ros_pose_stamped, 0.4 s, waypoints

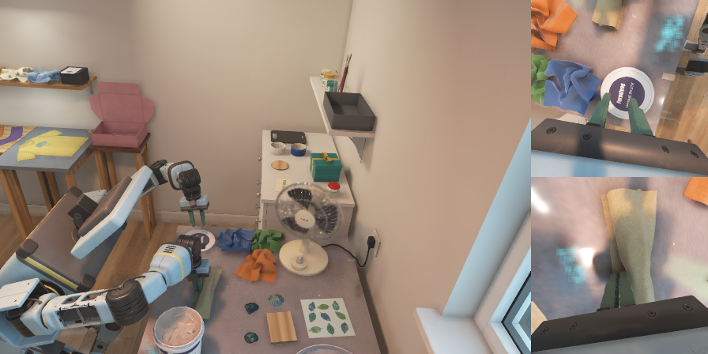R 566 13 18, 14 0 -99, 99 0 14, 5. L 521 272 117, 17 -13 -98, -99 1 -17, 32. Base. Camera 786 -988 1129, 0 86 -52, 100 3 6
right_pose: {position: {x: 0.5655, y: 0.0128, z: 0.0184}, orientation: {x: 0.704, y: 0.707, z: 0.050, w: 0.047}}
right_gripper: {position: 0.0045}
left_pose: {position: {x: 0.5211, y: 0.2717, z: 0.1171}, orientation: {x: -0.697, y: 0.709, z: -0.107, w: 0.013}}
left_gripper: {position: 0.0318}
base: {forward: 0.0000, left: 0.0000, turn_left: 0.000}

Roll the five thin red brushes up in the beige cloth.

right_pose: {position: {x: 0.5663, y: 0.0134, z: 0.0141}, orientation: {x: 0.704, y: 0.707, z: 0.049, w: 0.049}}
right_gripper: {position: 0.0069}
left_pose: {position: {x: 0.5211, y: 0.2718, z: 0.1171}, orientation: {x: -0.697, y: 0.709, z: -0.108, w: 0.013}}
base: {forward: -0.0002, left: 0.0000, turn_left: 0.000}
